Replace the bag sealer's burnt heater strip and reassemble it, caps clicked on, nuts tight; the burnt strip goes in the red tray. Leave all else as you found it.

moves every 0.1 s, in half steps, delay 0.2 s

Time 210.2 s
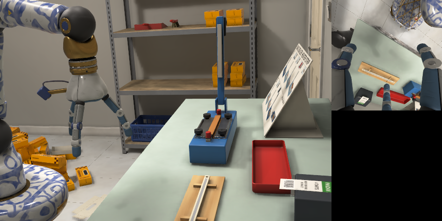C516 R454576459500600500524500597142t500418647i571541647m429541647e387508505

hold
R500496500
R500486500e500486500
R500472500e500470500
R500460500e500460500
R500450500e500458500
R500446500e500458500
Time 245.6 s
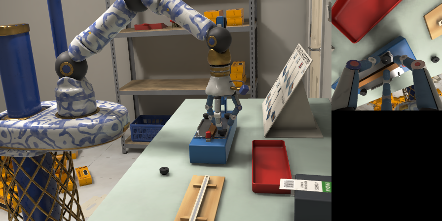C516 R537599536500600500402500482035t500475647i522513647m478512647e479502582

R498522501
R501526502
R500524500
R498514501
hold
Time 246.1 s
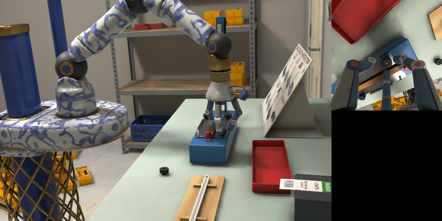C516 R537604536500600500402500482035t500475647i522513647m478512647e480504581

R500500500
Rt500503500i497498500m502500501
Rt500506500i495497500m504499501
Rm504498500
Rt500506500i495497500m505497500
Rt500505500i495497500m505497500
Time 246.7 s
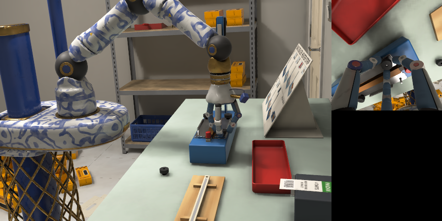C516 R537605536500600500402500482026t500479647i518510647m481511647e480505581

Rt500501500i499500500m505497500
Rt500504498i495497497m504497497
Rt500509496i489493494m510494494
Rt500511495i486492493m512493493
Ri487493494
Ri488493494
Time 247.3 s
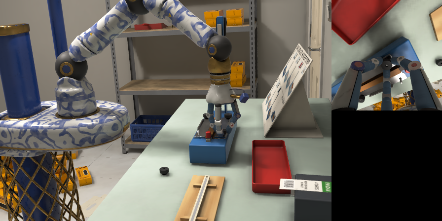C516 R537605536500600500402500482021t500482647i516509647m484509647e480505581

hold
Ri489492494
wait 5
R498498501500450500500
R498498501500400500500
R500498500500382500500i488491493
R500498500500384500500t500512494i486490492m513492492
R498498501500382500500t500513494i485489492m515491492
R498498501500382500500i484489491m516491491
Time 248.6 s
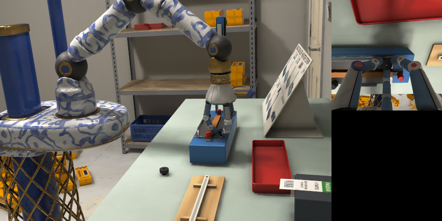C516 R537605536500600500445500416021t500482647i516509647m484509646e478503576

R498498501500382500500t500513494
R498498501502382499500
R500498500503382501500
R500498500500382500500
R498498501500382500500
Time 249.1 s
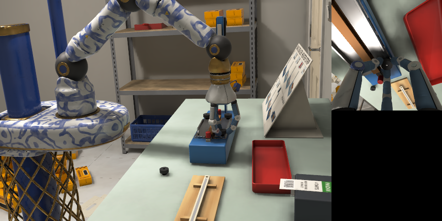C516 R537605536500600500551500414020t500482647i516509647m485510646e474501568

R498498501500382500500
R500498500500382500500
R500498500500382500500
R500498500500382500500
R498498501500382500500
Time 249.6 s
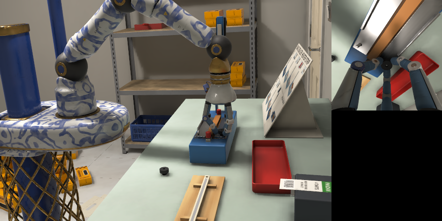C516 R537605536500600500600500509020t500482647i516509647m484509646e471502561

R498498501500384500500
R500498500501382502500
R500498500500382500500
R500498500502382499500i485488491m515490492
R500498500502382499500
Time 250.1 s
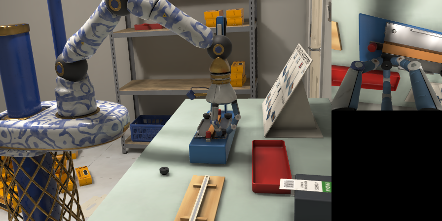C516 R537605536499600500546500589020t500482647i516509647m484509646e468503554

R500498500500382500500
R500498500500382500500e485514467
R500498500500390500500t500510496i489491494m512493494
R500496500502430499500t500504498i496497498m504498498
R501496502500480500500t500499500i500501500m499500500
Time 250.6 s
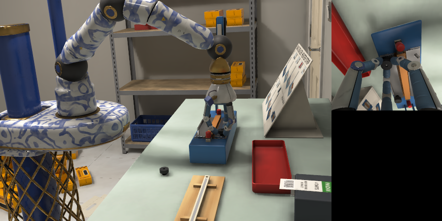C516 R537605536499600500433499575020t500482647i516509647m484509647e464507545

R501494502499544498500t500499500i501501500m499501500
R500492500499594498500t500498500i501501500m499501500
R498494501500616500500i501501499m498501499
R500496500501620502500t500497499i503502499m497501499
R500496500501618502500m497501500
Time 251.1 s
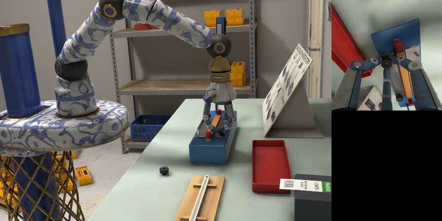C516 R537604537500600500463500593025t500479647i518510647m483510647e465505546

R500498500500616500500i502501500
R498500501500618500500t500499500
R500500500500618500500
R500498500500620500500
R500498500501618502500
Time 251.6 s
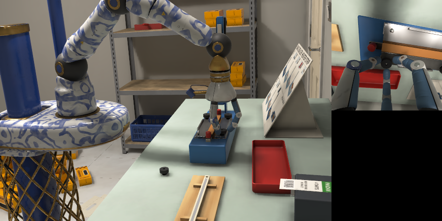C516 R537603537500600500576500565031t500477646i520512646m480511647e468502556

R500500500501618502500
R500500500498618501500
R499500498498618501500
R499498498500618500500
R500500500500618500500
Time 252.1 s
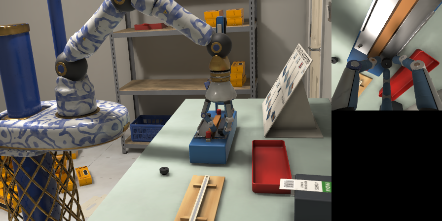C516 R537603537500600500592500460031t500476646i520512646m480511647e472501564

R500500500500618500500
R500500500500618500500
R500500500498618501500
R500502500498618501500
R500504500500618500500t500502500i498499500m502499500
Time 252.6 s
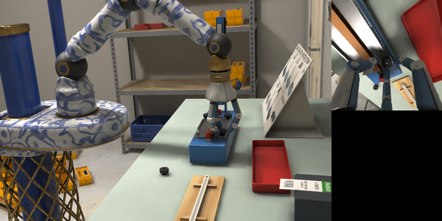C516 R537603536500600500504500400031t500476646i520512646m480511647e475501572

R498506501500618500500t500504500i496498500m504498500e511506521
R498506501500610500500t500504500m504498500
R500502500500568500500t500504500i496497500m504498500
R500500500498524501500t500504500i496497500m502499500
Rt500501500i499499500
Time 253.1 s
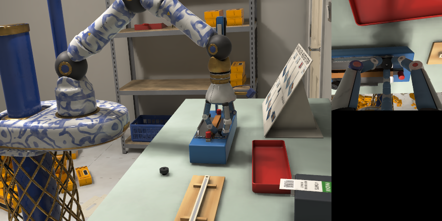C516 R537604536500600501422500438024t500480646i517510647m483510647e478503577

Rt500505497i493497496m507495496
Rt500508495i488494493m512492493
Rt500509496
R500500500t500508497
hold
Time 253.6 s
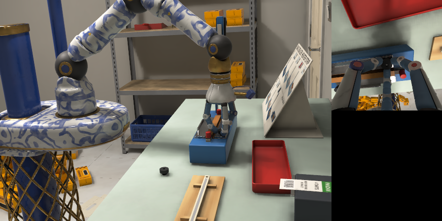C516 R537604536500600500419500441021t500481646i516509646m484510646e479503578

R500500500
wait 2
R500500500500450500500
R500500500502400499500
R500500500502384499500t500509496i490493494m511492494
R500500500500382500500t500510496i488492494m513492494
R500500500500382500500t500511495i487490493m515491492
R498500501500382500500t500512494i487490492m516491491
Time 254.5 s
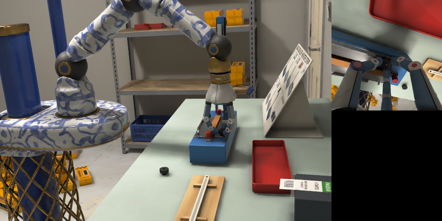C516 R537604536500600500465500406021t500482646i515510646m484509646e477502574

R498500501500382500500
R498500501500382500500
R500498500502382499500
R500498500503382501500
R498500501500382500500
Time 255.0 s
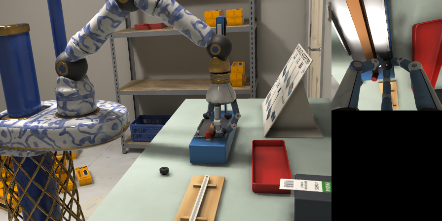C516 R537605536500600500577500436020t500482645i515510646m484509646e472501565

R498500501500382500500
R498498501500382500500
R500500500500382500500t500511495i488488492
R500500500500384500500
R499498498500382500500
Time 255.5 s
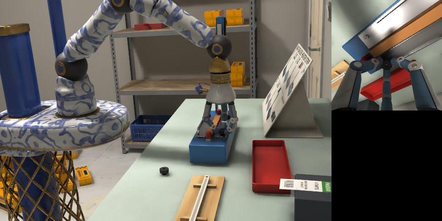C516 R537605536500600500591500541020t500482646i514510646m484509646e469502557

R497498499500382500500
R497500499500384500500
R500500500501384502500
R500498500501382502500
R499498498502382499500
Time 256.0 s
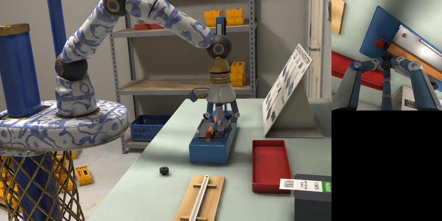C516 R537605537500600500503500600020t500482646i515509646m484509646e466505549

R500500500502390499500t500509496i490492495m512493494e485518467
R500498500500428500500t500503499i497497499m504498499
R500498500500480500500t500499500i501500500m499500500
R500496500500544500500t500499500i501500500m499500500
R500494500500594500500t500498499i501501499m499501499
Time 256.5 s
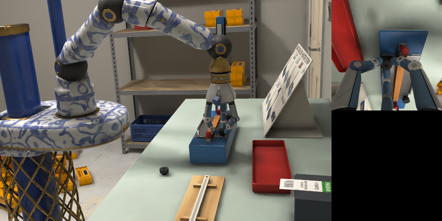C516 R537604537499600500425499567022t500481646i516510646m484509646e464508544

R500494500500616500500i501501499m499500499
R500494500500618500500t500499500
R500496500500618500500i501501500
R500498500500620500500
R500500500498618501500m499501500
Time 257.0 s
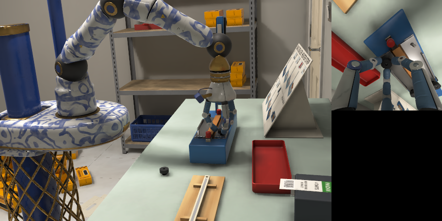C516 R537603536500600500507500600026t500478646i518511645m482510646e466503551

R500500500498616501500t500499501i502501501m498501501
R500500500500618500500
R498500501500618500500
R500500500500618500500t500499500m499501500
R500498500500618500500i501500500
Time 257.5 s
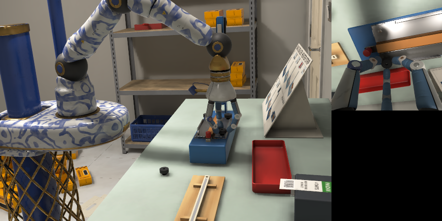C516 R537603536500600500588500547029t500477647i519512646m480511646e469501558

R500498500500618500500
R500500500500618500500
R500500500500618500500
R499500498500618500500
R500498500500618500500
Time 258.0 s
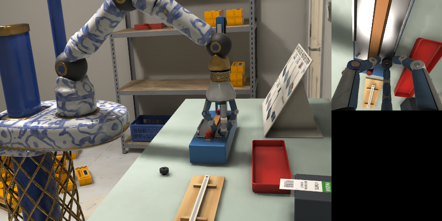C516 R537603536500600500573500432031t500476647i520512646m480512646e473501567

R500500500500618500500
R500500500500618500500
R500500500500618500500
R500502500498618501500
R498504501498618501500t500503500i498499500m502499500e513508523
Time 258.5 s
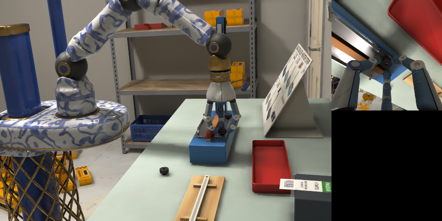C516 R537603536500600500471501404031t500476647i520512646m480512646e476502575

R498506501500618500500t500505500i496498500m504498500
R499504498500610500500t500505500
R500502500500568500500t500501500i496498500m504498500
R500502500i496498500m504497500
Rt500502500i499499500m500499500
